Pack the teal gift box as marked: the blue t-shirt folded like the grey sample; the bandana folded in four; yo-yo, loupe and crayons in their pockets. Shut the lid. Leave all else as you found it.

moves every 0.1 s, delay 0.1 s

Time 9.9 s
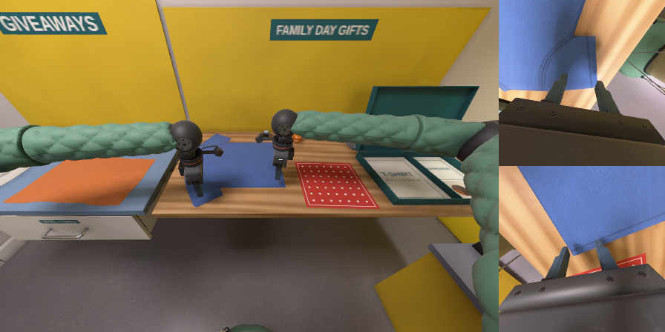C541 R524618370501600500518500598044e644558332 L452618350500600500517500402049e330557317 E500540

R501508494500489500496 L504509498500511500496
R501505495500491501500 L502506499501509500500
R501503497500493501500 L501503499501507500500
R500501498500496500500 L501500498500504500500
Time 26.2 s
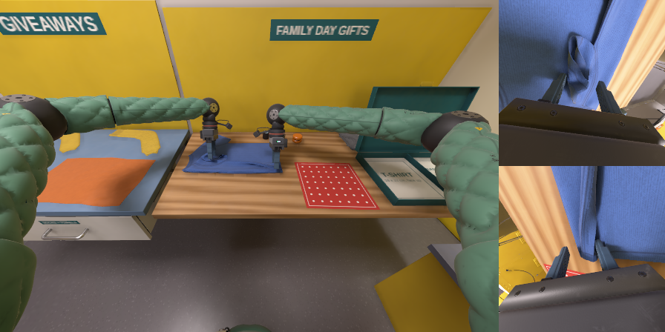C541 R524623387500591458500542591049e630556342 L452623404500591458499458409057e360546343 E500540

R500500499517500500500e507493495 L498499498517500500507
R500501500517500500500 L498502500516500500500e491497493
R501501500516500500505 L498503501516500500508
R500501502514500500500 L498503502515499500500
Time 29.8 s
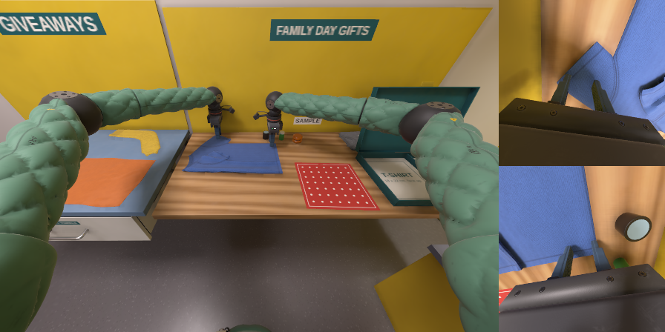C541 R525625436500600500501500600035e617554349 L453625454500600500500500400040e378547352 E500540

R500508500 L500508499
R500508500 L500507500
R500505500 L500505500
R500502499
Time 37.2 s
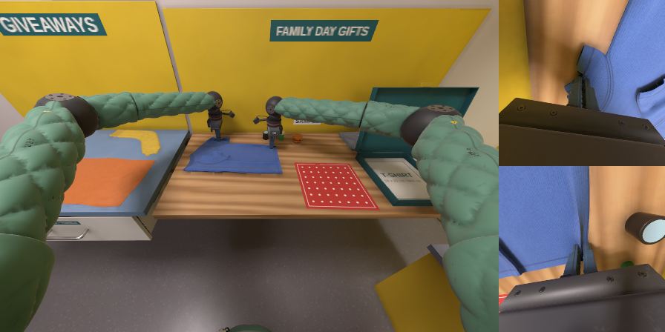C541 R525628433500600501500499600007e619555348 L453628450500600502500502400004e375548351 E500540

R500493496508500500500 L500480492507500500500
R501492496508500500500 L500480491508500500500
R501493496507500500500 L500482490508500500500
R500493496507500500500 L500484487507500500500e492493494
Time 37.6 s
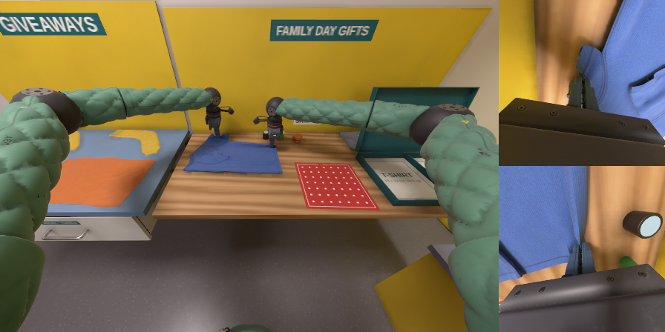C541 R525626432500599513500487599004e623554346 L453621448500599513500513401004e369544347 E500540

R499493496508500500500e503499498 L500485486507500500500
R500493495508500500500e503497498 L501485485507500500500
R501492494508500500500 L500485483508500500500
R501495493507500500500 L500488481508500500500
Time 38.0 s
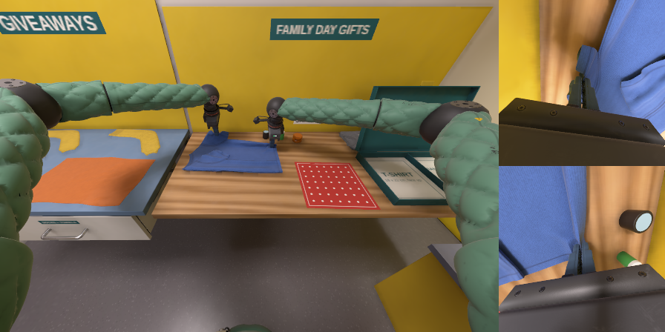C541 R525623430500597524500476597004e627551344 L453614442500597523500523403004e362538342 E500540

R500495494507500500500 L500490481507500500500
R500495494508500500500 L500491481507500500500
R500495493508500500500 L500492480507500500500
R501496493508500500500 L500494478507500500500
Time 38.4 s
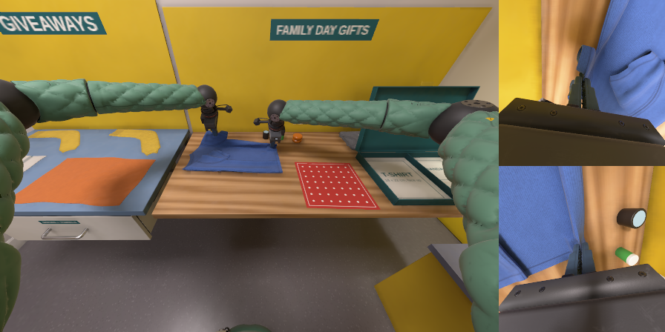C541 R525621428500594534500466594004e630550342 L453609435500594534500534406004e355536337 E500540

R500496493508500500500 L500495478507500500500e491499493
R500497493508500500500 L501497479507500500500
R501498493508500500500 L501498480508500500500
R501499493507500500500 L500501480508500500500
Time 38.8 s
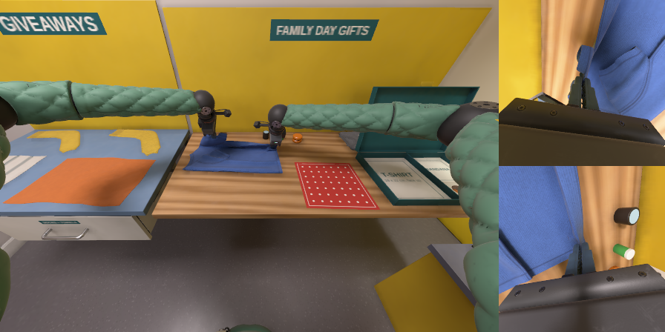C541 R525620425501589545500455589004e634550340 L453608426500590544500544410004e349534333 E500540

R500499493507500500500 L500503480507500500500
R500499494508500500500 L500504481507500500500
R500500494508500500500 L501506482507500500500
R500501494508500500500e500505500 L501507484508500500500
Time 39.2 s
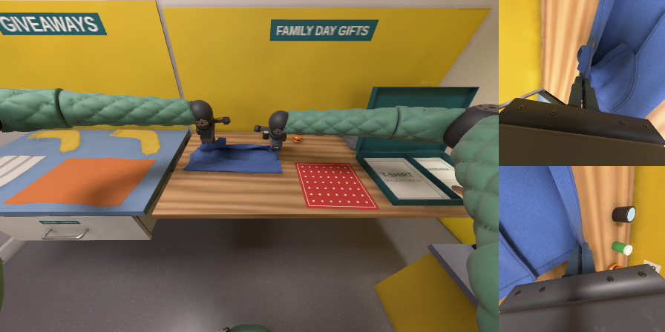C541 R525620423501584554500446584004e636551338 L453609418500584554500554416004e344536329 E500540

R501502495508500500500 L500509485508500500500e498508499
R501502496508500500500 L500511487508500500500e498509500
R500502496507500500500 L501510489507500500500
R500503496507500500500 L501513490507500500500
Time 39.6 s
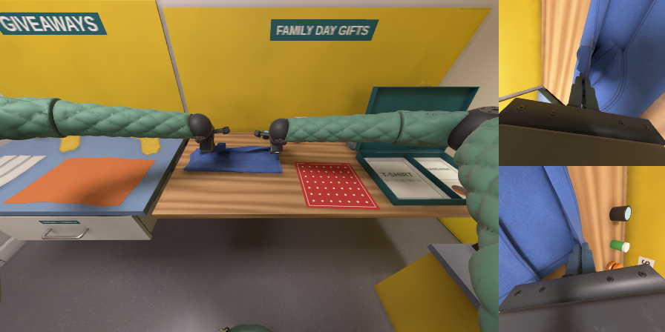C541 R525621421501577564500436577004e638552337 L453613412500577564500564423004e341539327 E500540

R500502497508500500500 L500513493508500500500
R500503498508500500500 L500515494508500501500
R500503498507500500500 L500513496507500501500
R500502498505500500500 L501508497504500500500
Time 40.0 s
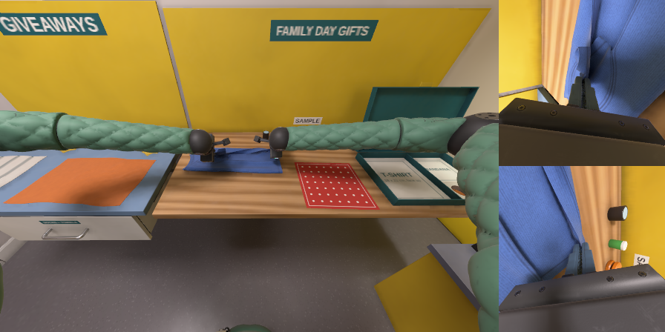C541 R525623421501570571500429570004e639556336 L453620409500570572500572430004e340546327 E500540

L500502499
hold
hold
R501497499500500500510 L500497499500500500509
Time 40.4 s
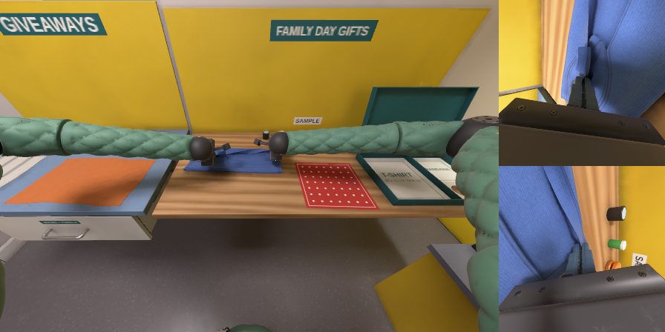C541 R525624420501567574500426567004e639557336 L453622409500567574500574433004e340548327 E500540

R501496500500500500521 L500496499501500500521
R500496500 L501496499
R500496499499500500508 L501496499499500500529
R500496499495500501500 L500497500495500500500
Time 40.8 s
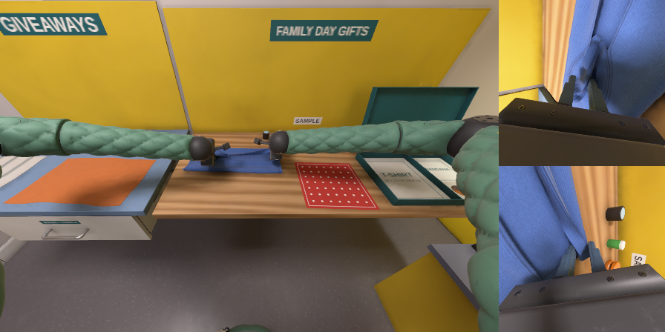C541 R525623420501567574500426567030e639557336 L453621409500567574500574433033e340548326 E500540

R501498500491500501506 L500498501491500500508
R501499501487500500500 L499498502487500500500e508487506
R500499501484500500507 L499498503484500500508
R500498501483500500500e488490509 L499498503482500500500e506494506
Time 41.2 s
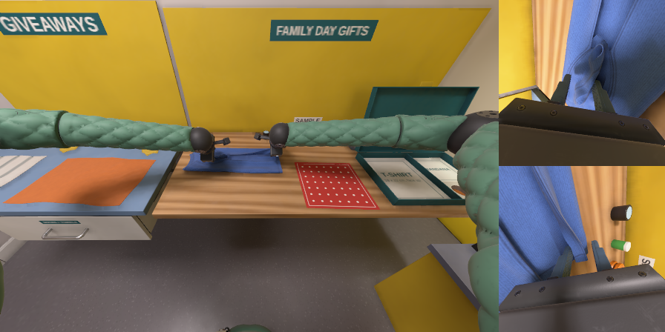C541 R525622421501578563500437578043e639554337 L453621410500577563500563423049e341544327 E500540

R500499501482500500506 L499499503482500500508e512492510
R500498501480500500500 L498499504481500500500
R500498501480500500506 L499498504480500500508
R500499500481500500500 L498499502481500500500
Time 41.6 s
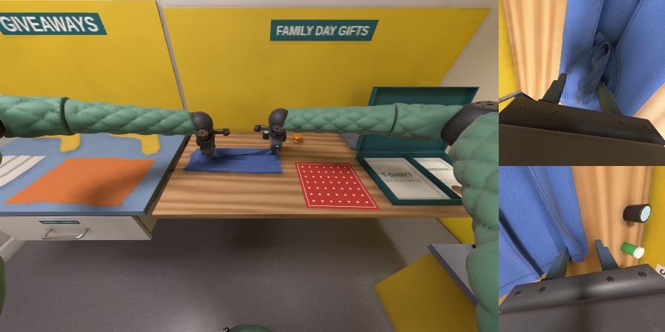C541 R525623422500592539501461592055e635550339 L452621412500592540500540408065e344539330 E500540

R501499500482500500500 L498499501482500500504
R501499499483500500500 L498499500482500500500
R500499498483500500503 L499499499483500500503e518502515
R500499498482500500500 L500499498483500500500
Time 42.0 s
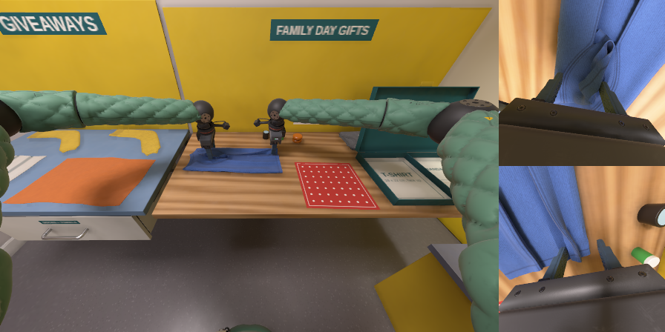C541 R525623422500599514500486599058e629550343 L451622412500599514500514401072e349539333 E500540

R500500498483500500500e480507512 L499500498483500500503
R500501497485500500500 L500500498484500500500
R500500496488500500500 L500499498488500500500
R501500495492500500500 L500499495493500500500
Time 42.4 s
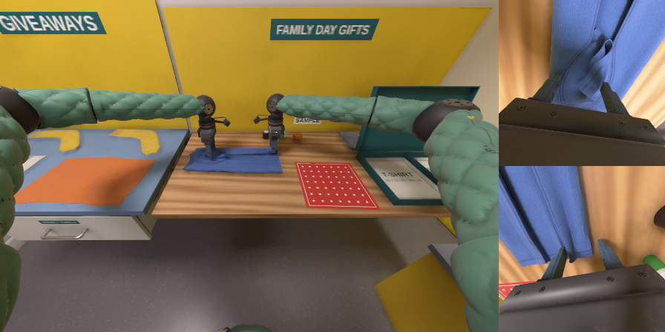C541 R525623421500600490500510600058e623551346 L451622412501599490500490401075e354539337 E500540

R501499493 L500499491
R501499489499500500500 L500498486499500501500
R501498486 L500498482499500501500
R501499484499500500500 L501498477e497501498
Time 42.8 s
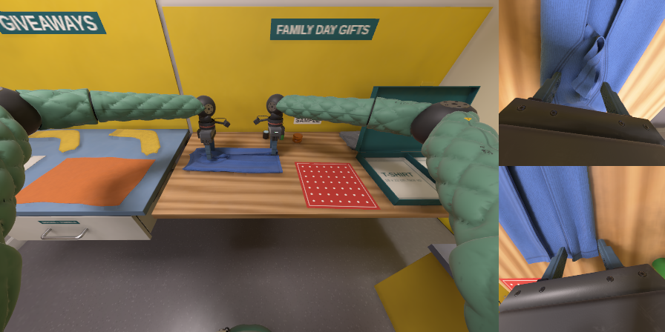C541 R525624417500599485500515599058e623552347 L451622408500599485500485401075e355540337 E500540

R500499483 L500499474499500500500e496500497
R500499482 L500498472e493502495
R500499481 L500499471e493503495
R500499481499500500500 L500498472499500500500e493503495
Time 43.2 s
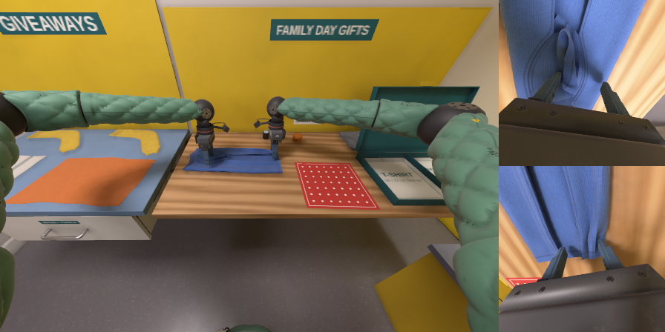C541 R525624410500599484500516599058e626552345 L451622397500599484500484401075e350539334 E500540

R501499482 L501498473e496503497
R500499484 L501498476e496503497
R500499487 L501499480499500500500e497503498
R500499490499500500500 L500499485
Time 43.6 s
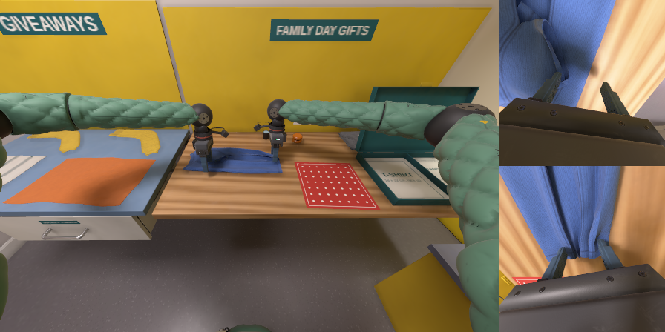C541 R525624404500599483500517599058e629552343 L450622387500599484500484401075e346539331 E500540

R501499494 L501498490
R501499496 L500498495
hold
hold
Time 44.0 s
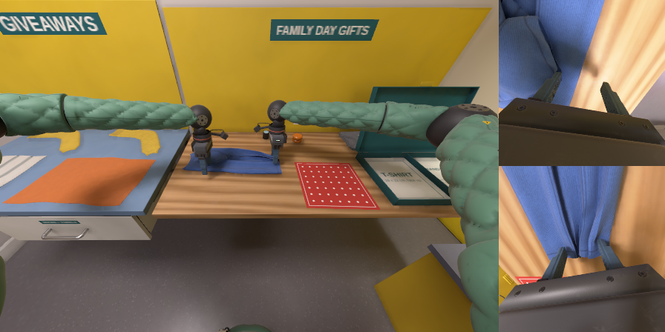C541 R525624402500598483500517598058e630552342 L450622383500599483500483401075e345539329 E500540

hold
R500498500499500500500 L501496499500501500495
R500499500498500500500 L501492500501502499490
R500499500498500500500 L502488501502503499500
R501499500498500500500 L502485502503504500493
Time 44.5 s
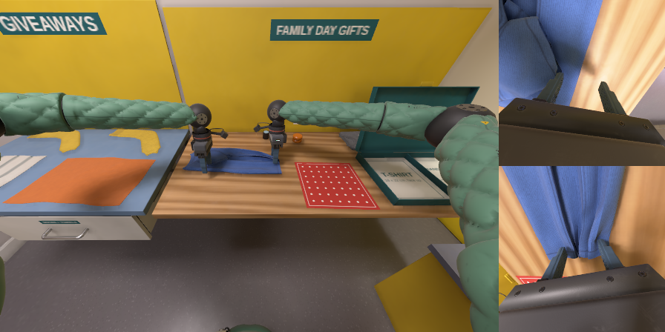C541 R525624402500598481500519598058e630553343 L451620383500599484498484401065e344538329 E500540

R501499501 L502484502503505500500
R501500502e492500505 L502485503503505499497
R500499504e492501505 L504487506501508499500e507497506
R500498506e491504505 L506487509500511499497e511497510
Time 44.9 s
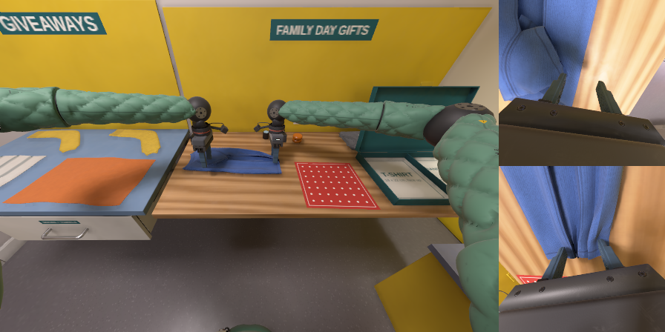C541 R525624403500598479500521598058e629552343 L451614385500599488490488401057e344536328 E500540

R501500508e491505506 L509486514500514498500e515499513
R501500509 L511487518500515498496e517501515
R501499509 L513487521500516498500e520501517
R500498509 L514488523500517498497e523502519
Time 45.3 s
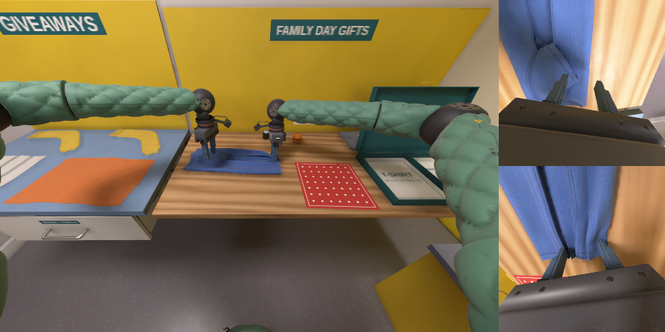C541 R525625407500598479500521598058e627552344 L455609392500599487469488406050e348535332 E500540

R501499509 L514489522500516498500e524503519
R501498509 L515489522500516498497e523504518
R501498507 L513490521500516498500e521504516
R500498506 L511492518500515498496
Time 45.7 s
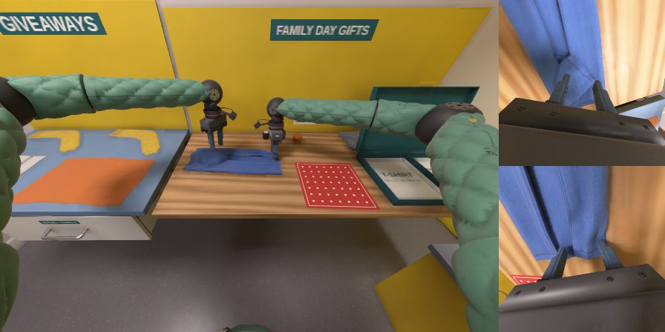C541 R525625411500598479500521598058e625552345 L461605402500599486447488416044e356534338 E500540

R500499504 L508493512500512498500
R500499502 L506495507500509499500
L502497503500506499500
hold
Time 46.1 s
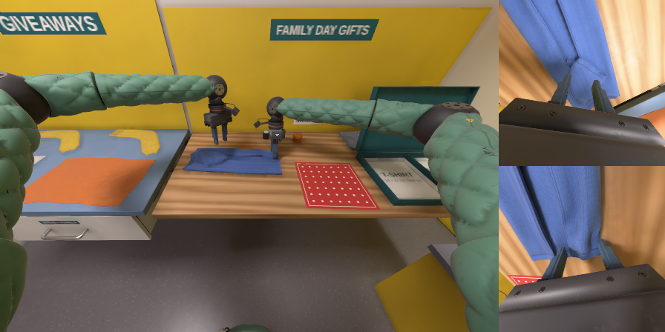C541 R525625413500598479500521598058e624552346 L464603407500599486433489426040e361534341 E500540

hold
hold
R500493499501503499500 L502499500500502500500
R500488498502507499497 L504499501500505499500
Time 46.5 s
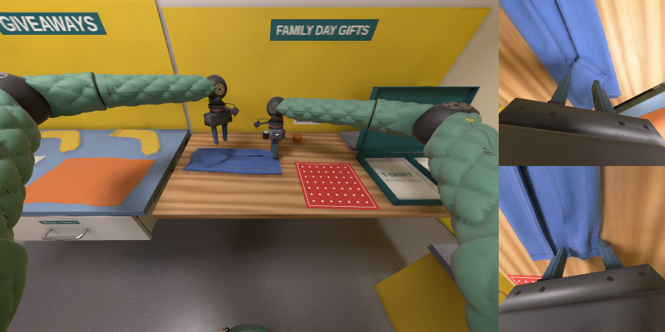C541 R525625413500598479501521598058e624552346 L464603407500599486432490427040e361535341 E500540

R500485497502509498500 L507499502500507499500
R500486496502510498494 L509500503500509499500
R500489494503513499500 L512501505500510499500
R500492491504516499500 L514502506499510498500e518507512
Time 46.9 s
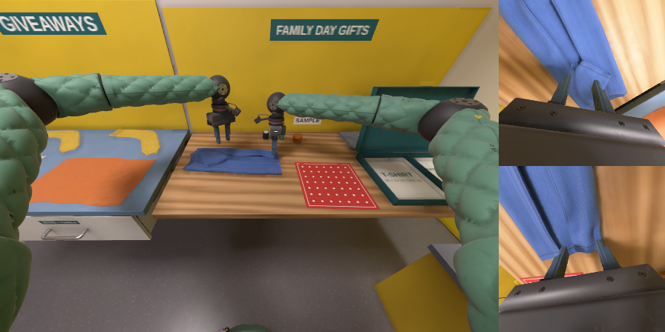C541 R525619412500598483515517597052e625550345 L467604409500599485424490436040e364536343 E500540

R500494486505517499500 L516502506499510498500e519506512
R500495482505517499496 L517502506500511498500e521507513
R500496479505518499500e509497494 L519503506500512498500
R500496477504519499500e510496493 L519503506499512498500
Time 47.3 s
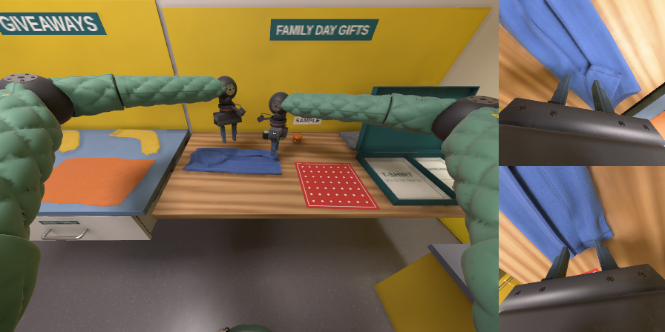C541 R525618406498599490539510591048e630547342 L474605412500599484415492448040e370537347 E500540

R499496476505520499500e508496494 L520503506499511498500
R499496476505519499496 L520503505500510498500
R499496477505519499500 L520503504500510498500
R500497479504519499500 L519504502500510499500
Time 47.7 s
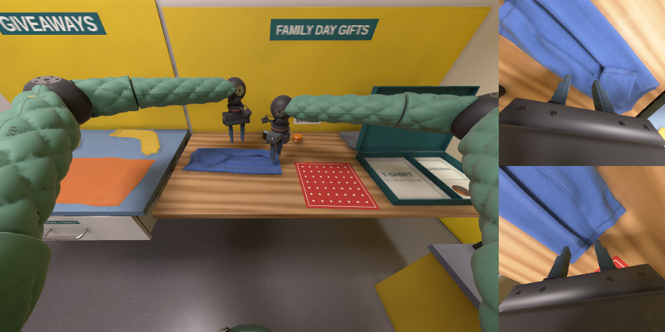C541 R525616396498600498564503577044e635544337 L483607414500599483407494463040e378539351 E500540

R500498483504519499500 L520504502500509499500
R499498486504517499497 L523505501500507498500e525507511
R498499489504516500500 L525507501500507498500e528509512
R499500492504516501500 L528508500500507499500e530512512
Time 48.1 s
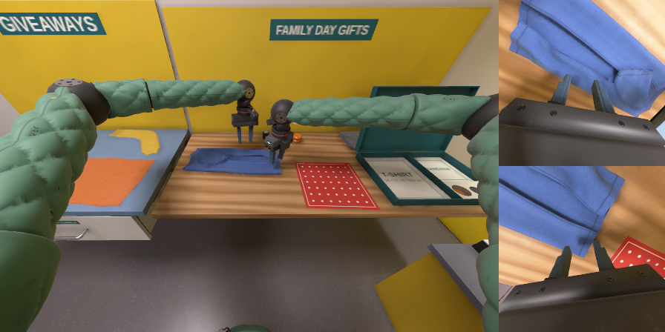C541 R525616389500600505582497557041e638543335 L492610416500598482403496475040e386541355 E500540

R499502493503515501500 L531509500500507499500e532514512
R499502493503515501500 L532510500501507499500e534513512
R499503493503515502500 L532510500501506498500e532512510
R499503494503515502497 L531510500500506498500
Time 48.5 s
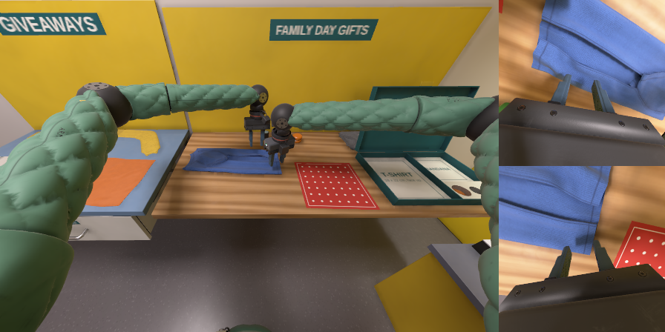C541 R524618387500599510593497536041e640543334 L506615416499598482401497486040e397544359 E500540

R499504495503515502497e499503501 L529509500500506499500
R498504495503515502500e498503502 L528509500501506499500
R499503496502513501500 L524507499501505499500
R499503496502512501500 L520506499500505499500
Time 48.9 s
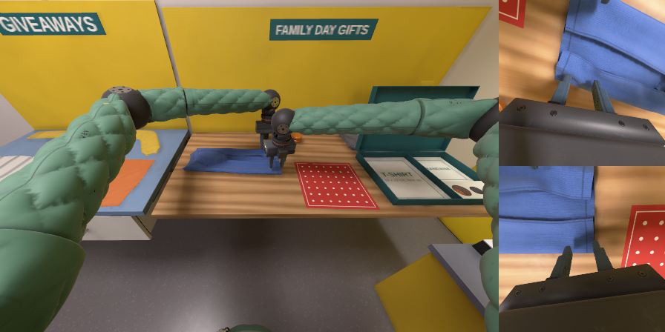C541 R524620385499599514599499514038e641544333 L518619416500598483400498494040e408547362 E500540

R498502497502511501500 L514504499500505499500
R499501497502509501500 L508502500500503499500
L503500499500502499500
hold
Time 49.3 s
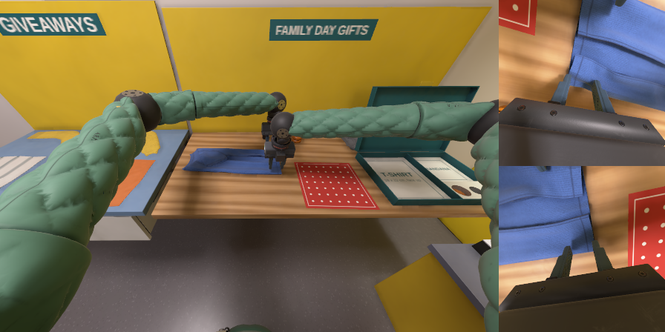C541 R524621384500599517600500500038e641545333 L524621416500598482400500500040e414550363 E500540

L499498499
hold
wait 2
R498499499 L498498499
hold
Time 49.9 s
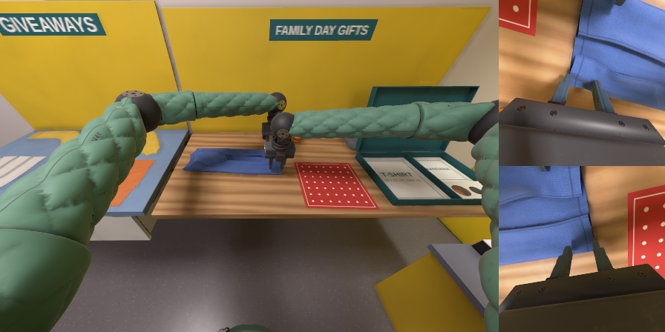C541 R524621384500599517600500500038e641545333 L524621416500598482400500501040e415550364 E500540

R498498499 L498498499
hold
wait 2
R499501499 L499500500
R499503499 L498502500
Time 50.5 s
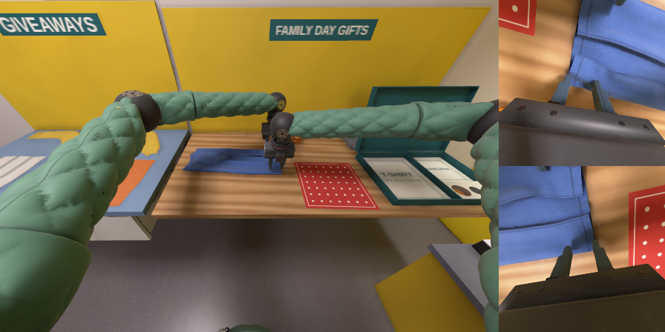C541 R524621384500599517600500500038e641545333 L524621416500598482400500500040e414550364 E500540

R498505499 L498506500
R498507499 L498508501
R498509498 L498508501
R499508498 L498507501501500500497
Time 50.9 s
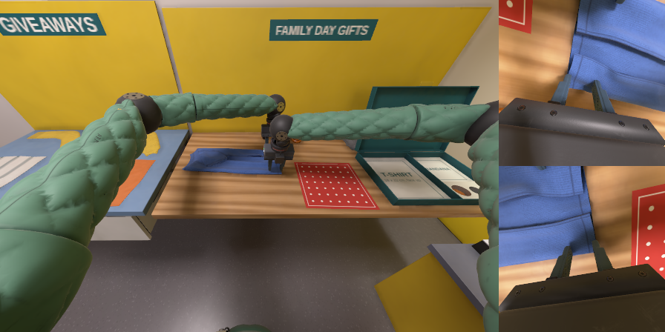C541 R523624384500599517600500500038e640547334 L523624417500598482400500500040e414552364 E500540

R499506498 L498506500e506508501
R499503498 L499504500e507507501
Le508504501
R499501499e498502502
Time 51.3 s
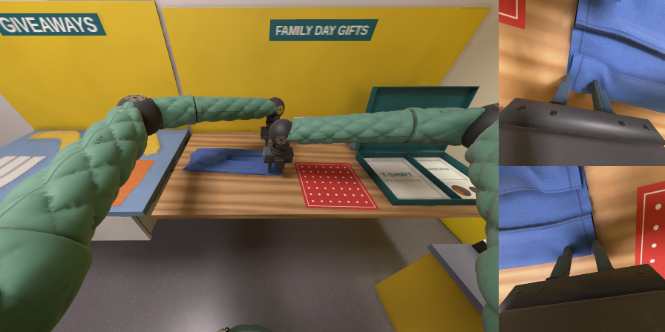C541 R523627384500599517600500500038e640548334 L523627418500599483400500500037e415553364 E500540

L499500499
hold
hold
hold
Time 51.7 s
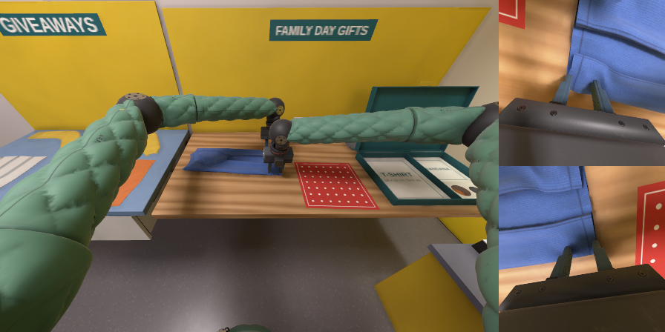C541 R523627384500599517600500500038e640548334 L523627418500599483400500500037e415552364 E500540

hold
R498501499500500500493 L497500499500500500495
R496501499500500500490 L496500499500500500490
R495501499500500500490 L495500500
R495501499500500500490 L495500499500500499492
R495501499 L495500499
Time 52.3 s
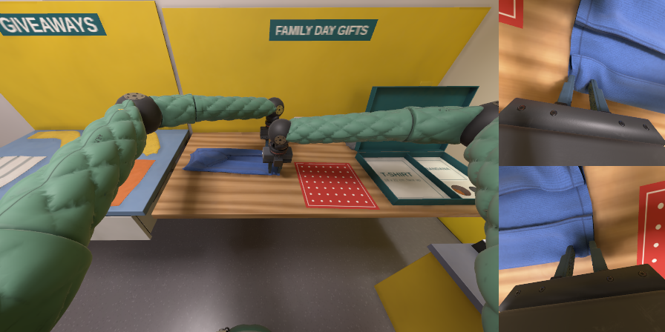C541 R522627384500599517600500500028e639548335 L522627418500598483400500500027e414552364 E500540

R495501499500500500494 L495501499500500500493
R495501499 L495501499
R495501499500500500495 L495500499500500500496
R495501499 L495501499
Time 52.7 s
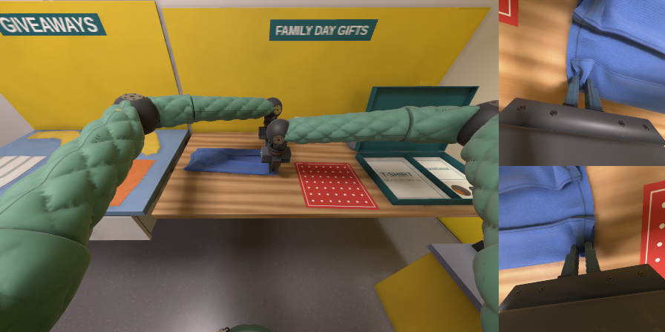C541 R521627384500599517600500500013e638548336 L520627418500598483400500500012e413552364 E500540

R495501499 L496501498
hold
hold
hold
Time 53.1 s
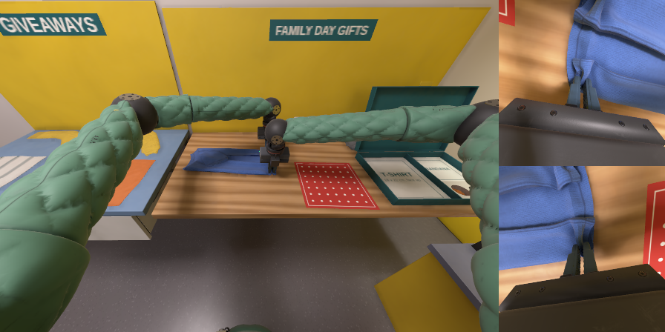C541 R520627384500599517600500500008e637548337 L519627418500598483400500500007e411552363 E500540

hold
L498501499
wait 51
R497498499 L497498499
R495495499 L496494499
R493490498 L493489500
R492484498 L492484500500500500495
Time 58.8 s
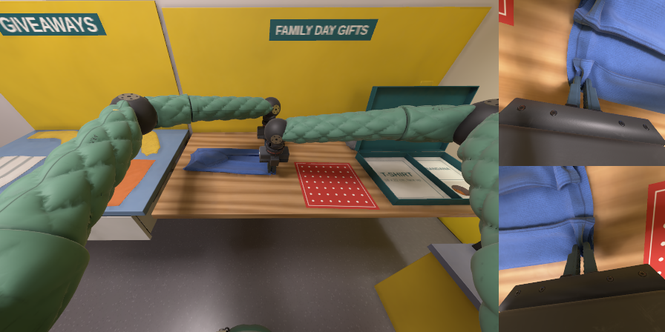C541 R519626384500599517600500500007e636547337 L519626418500598483400500500007e411552363 E500540

R490481498 L490480499
R487480499501500499500 L488480499500500499500
R482479500e482488511 L483479500499500499500
R478478500501500498500e479487513 L478478501499500499500
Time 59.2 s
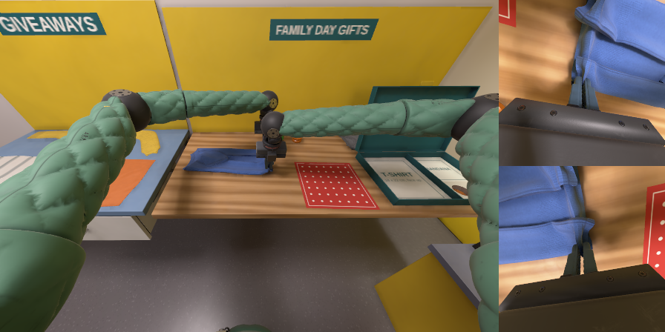C541 R515619384501598518600499500007e634544339 L515619418501598483400501500004e407549362 E500540

R476476500 L476476501499500498500
R475475500501500498500 L475474501499500498500e486492496
R473474500 L474474500499500498500
R474475500501501498500 L474475499499500499500
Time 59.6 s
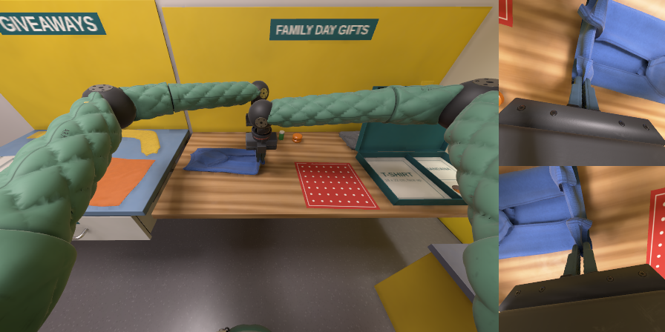C541 R506610384503598519600497500007e625537343 L505609419503598481400503500004e398544359 E500540

R473477500502501498500 L474476500499500499500
R474479500e472489512 L475478501499500498500
R475479500501500499495e472490511 L475480501498500498500
R475479500501500498500e471491511 L474480501499499498500
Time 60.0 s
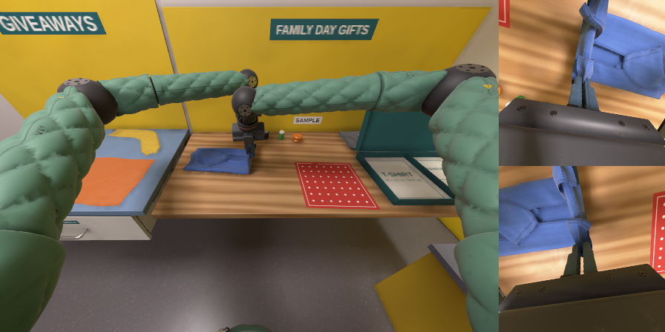C541 R495600385505598521600495499007e614531348 L495600419505598480400505500004e389541356 E500540

R474480500e469493511 L474480501
R473480500501500498500e470491510 L473479500499500498500
R475482501501500498500e471492509 L475481500499500498500
R477484500501500498500 L478484501499500498500
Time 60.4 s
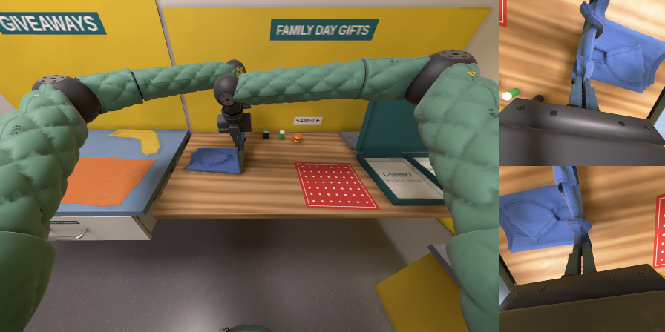C541 R484592385508597522600492498005e603526352 L484592420508597478400508500004e381538352 E500540

R484488500 L485488501
R490491499500500499500 L490492500500500499500
R497495499 L496495499
hold
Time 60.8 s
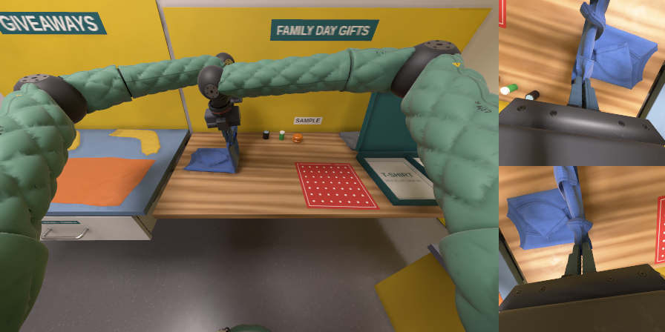C541 R477588386510597522599490498005e595522354 L477587421510597478401510500004e376537350 E500540

hold
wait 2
L501499499
R502499499 L502499499
L503499499
